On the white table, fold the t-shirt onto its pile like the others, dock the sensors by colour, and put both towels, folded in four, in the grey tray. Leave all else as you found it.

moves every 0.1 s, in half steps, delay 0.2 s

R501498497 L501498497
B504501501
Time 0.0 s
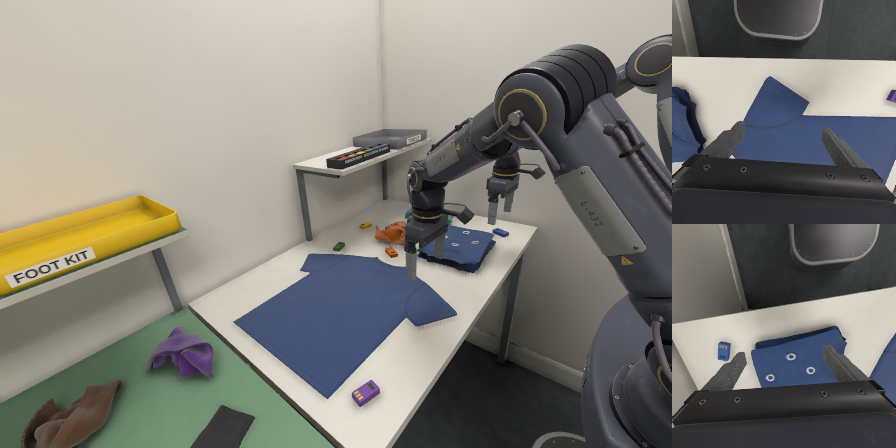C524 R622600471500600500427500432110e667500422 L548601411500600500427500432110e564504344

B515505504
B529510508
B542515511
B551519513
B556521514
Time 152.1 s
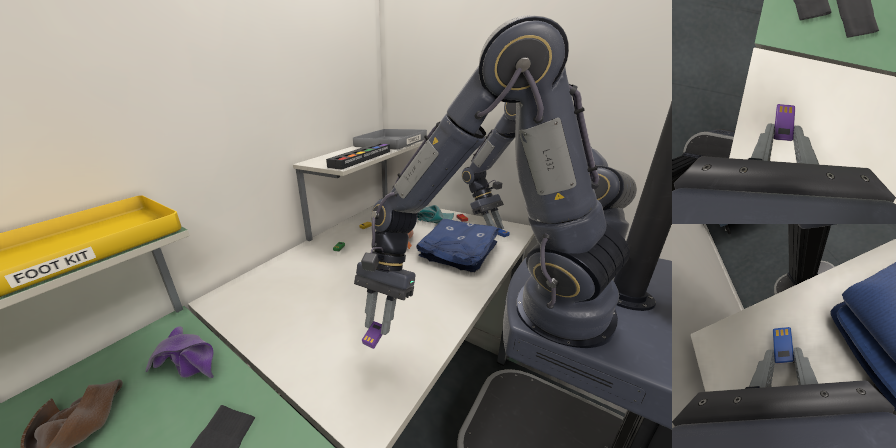C524 R644633512524582448409500459027e647521501 L513610371478593470420500559027e563492362

hold
R502490499 L501498504502496499500
R502480499 L504496511506492498500
R501464497 L507492525513484495500
R499454498503500501500 L508490538519476493500
R498448501508494505500 L507488547522472492500
R496450501516490509500 L508488550522470492500
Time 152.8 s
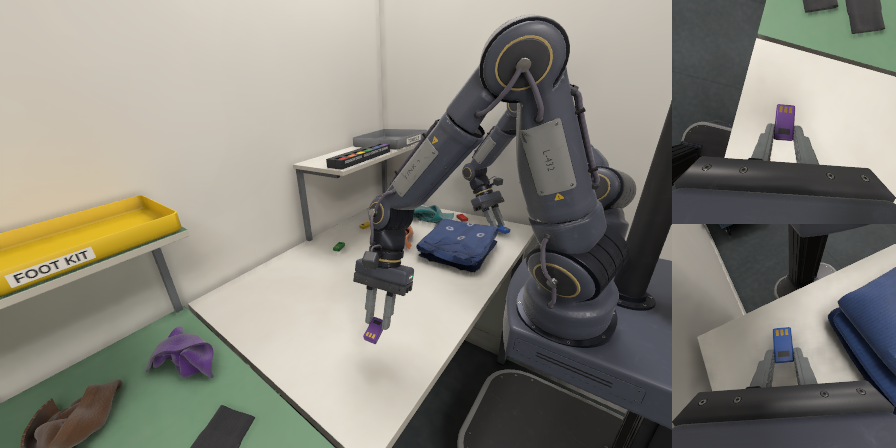C524 R644627512524582448409500459027e649516498 L514609376484596475414498550027e563492361

R493454503519488512500 L511486552523468493500
R488456502519488512500 L510486554525468493500
R484458504519486512500 L510486554524468491500
R481464501521488511500 L508486550524468491500
R477470500521488509500 L508486550524470491500
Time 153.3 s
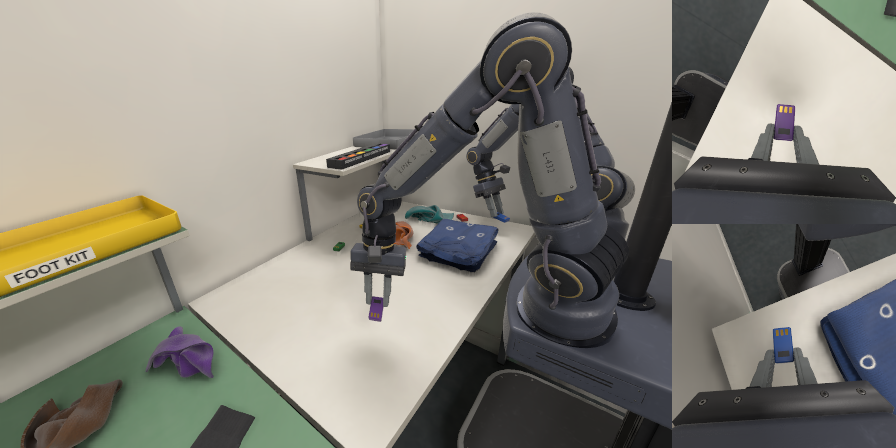C524 R641615512520591464414499450027e655504487 L516606389495600493403497524027e563492360

R478476499516490509500 L508488544521474492500
R484484502512492508500 L504492533515482494500
R489492500508494505500 L503494520510488498500
R496496500
L503498501502498499500
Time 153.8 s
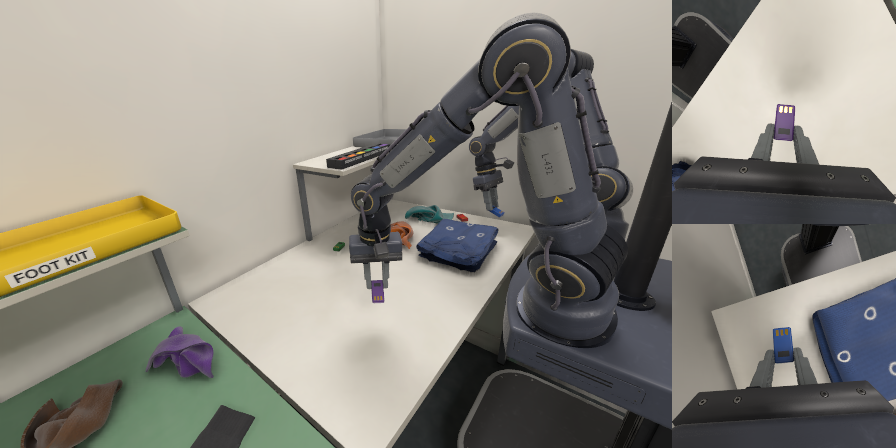C524 R636610513515596479418500442027e660499480 L517603399501600508400501504027e563492359

L502498499
hold
R501498497
R501492497e500494500 L501492497e501492502
R501478497e501480502 L499478498e501478502
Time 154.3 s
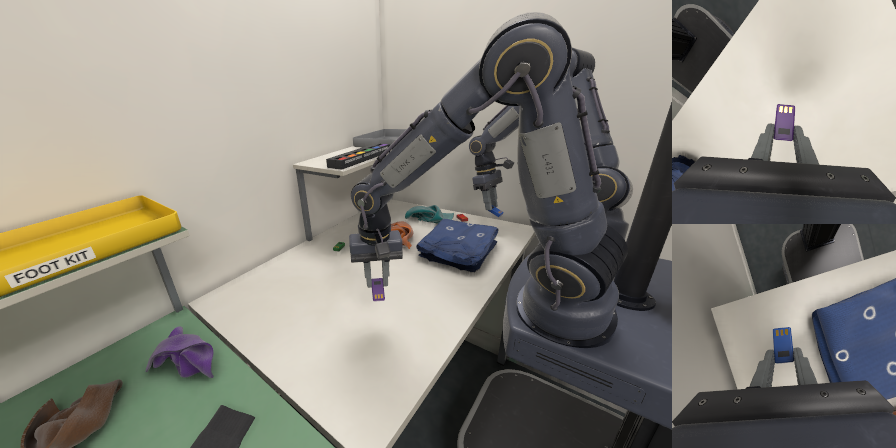C524 R636610513515597479419500442027e660498479 L517603400501600509400501503027e563492359

R502462499e501464502 L500462500e501464502
R502450499e501456497 L502450499e502456499
R502442499e502452495 L501444497e505452496
R501450497e501454497 L501450497e501456497
R499452498e500456500 L501452497e500456500
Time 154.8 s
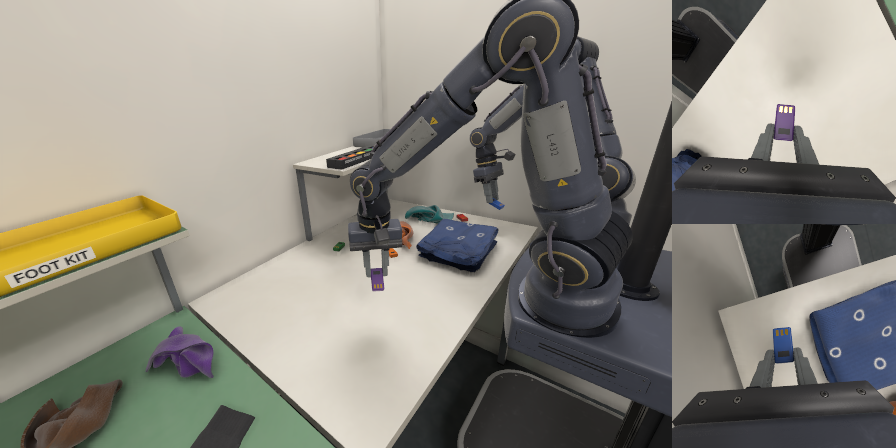C524 R636600513515597479419500442027e660490479 L517593400501600509400501503027e564484358

R500458500e499458503 L502456499e499456503
R502454499e500456500 L502454499e501456502
R502456499e498456501 L502458499e499456503
R501458497e498458501 L501458497e498458501
R501456497e499458503 L501456497e498458501
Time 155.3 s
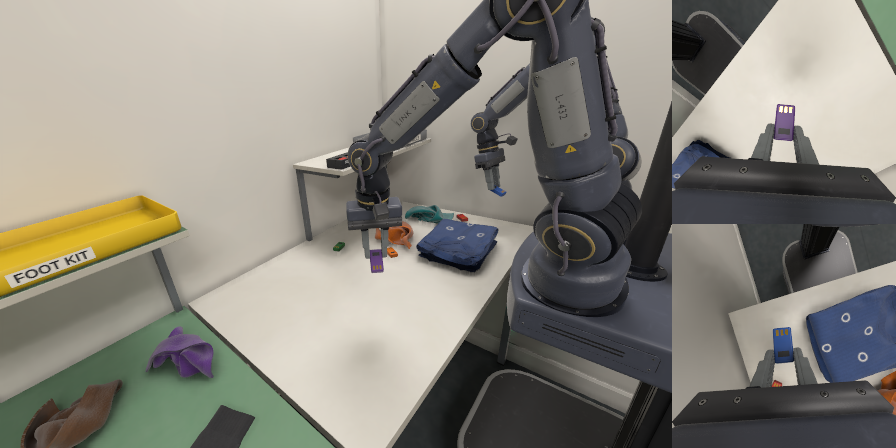C524 R636588513515597479419500442027e661478479 L517582400501600509400501503027e564472358

R501458497e499458503 L499458498e499456503
R502468499e494462507 L502468499e493460509
R500484500e492476507 L502482499e493474509
Le497492503
hold
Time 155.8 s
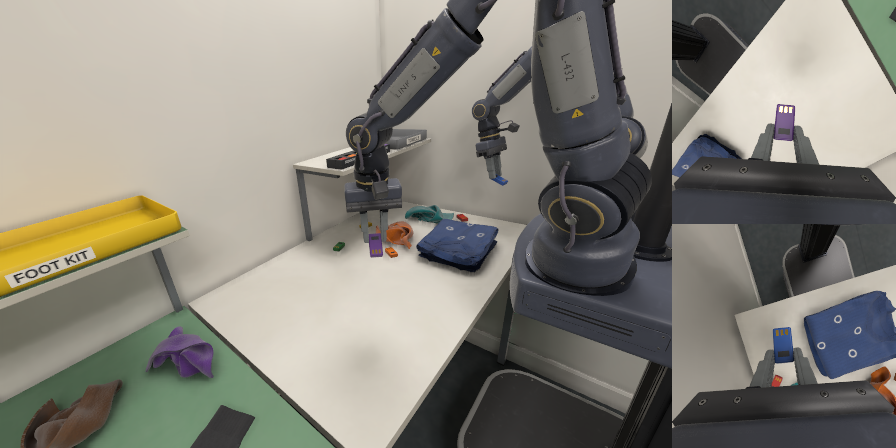C524 R636580513515597479419500442027e660468480 L517573400501600509400501503027e563462359

hold
hold
hold
B507500500
B519500500
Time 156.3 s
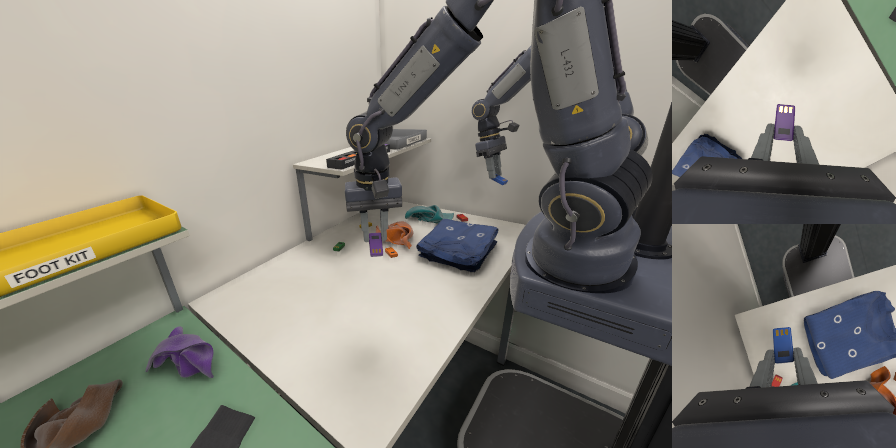C524 R636580513515597479419500442027e660469480 L517573400501600509400501503027e563462359

B529500500
B527500500
L500500500 B516500500
hold
hold
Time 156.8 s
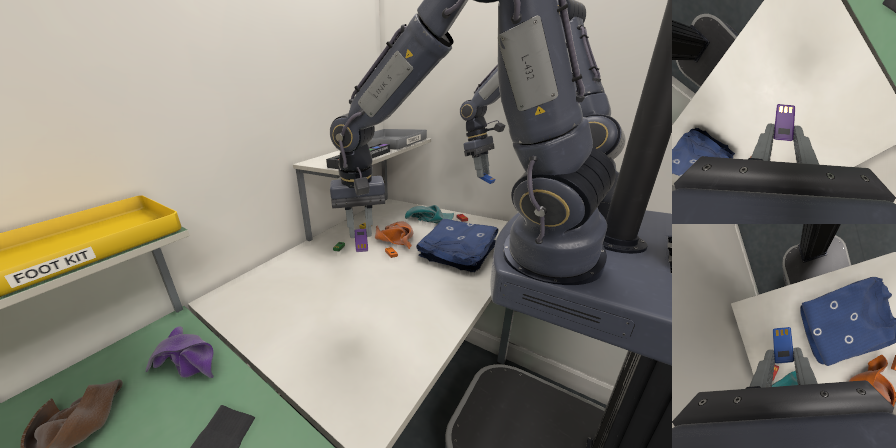C524 R627581521516596479419500442027e652469487 L508574408502600508400501503027e555462367

hold
hold
hold
hold
R503498497
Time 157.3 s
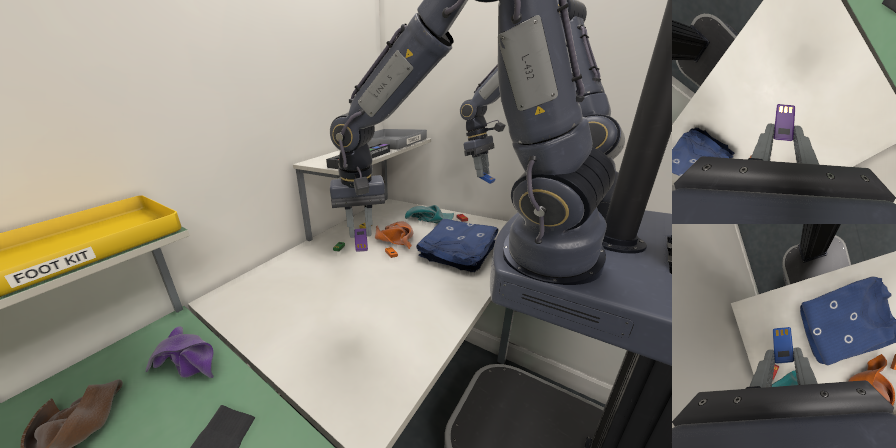C524 R628580520515597479419500442027e652469487 L509573407501600509400501503027e555462366

hold
hold
hold
L501494504503498501500
L502490510504494500500
L502482523510490503500
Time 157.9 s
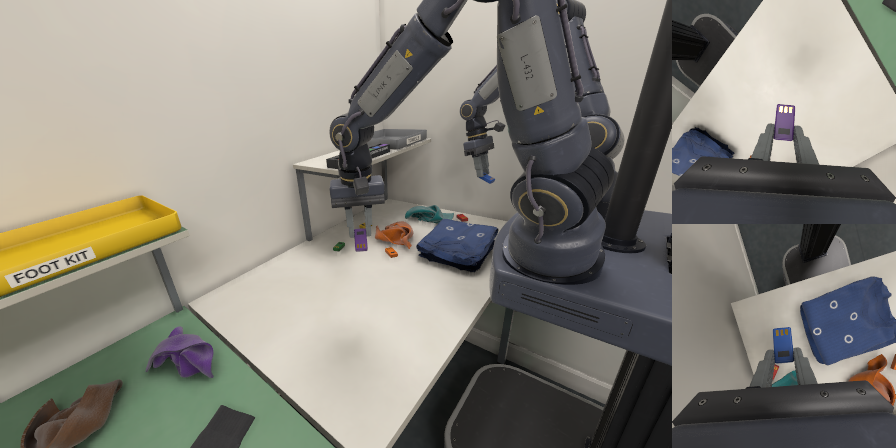C524 R628580520515597479419500442027e652469487 L509573407501600509400501502027e555462366

L503474535514484503500
L503468544517480504500
L502466551518478504500
L504464556521476505500
L505464558521476505500
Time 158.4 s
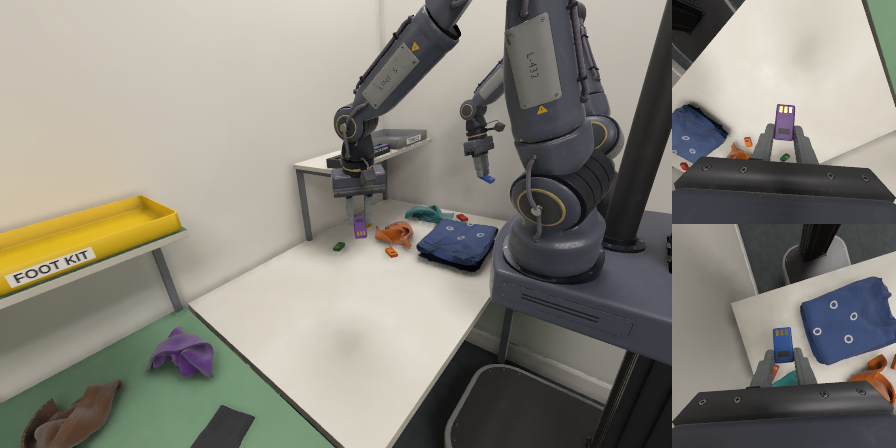C524 R628580520515597479419500442027e652469487 L509567417496598521401498488027e558461363

L505464560521476505500
L505464558519476506500
L505464558519476506500
L505464560521476505500
L506466562521476505500
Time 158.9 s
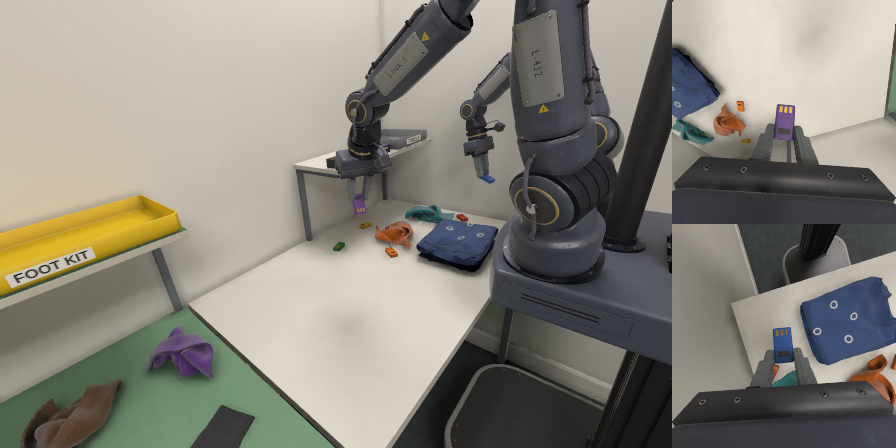C524 R628580520515597479419500442027e652469487 L510558432485592536406498466027e562460362

L505466564519476506500
L507468564518482508500
L507468564516486509500
L509468563514488510500
L510468567512490510500
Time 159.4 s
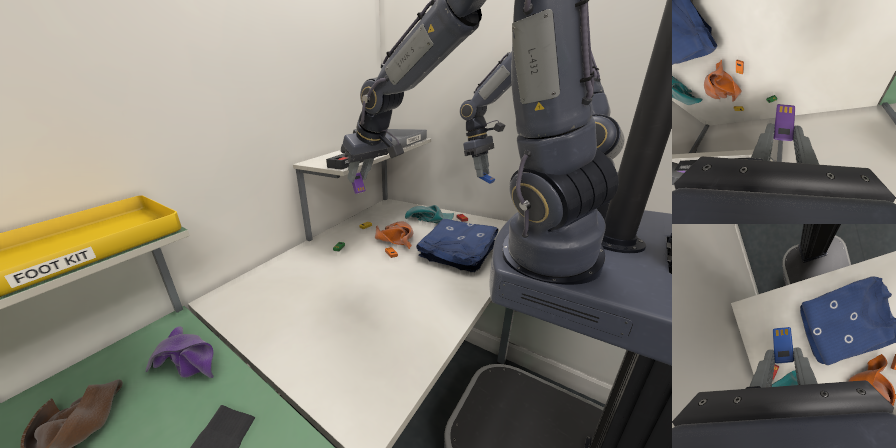C524 R628580520515597479419500442027e652469487 L511549449472584546414500449027e564459366

L510468567512490508500
L509470569512488508500
L511470569512488510500
L511470570512488510500
L511470570514488510500
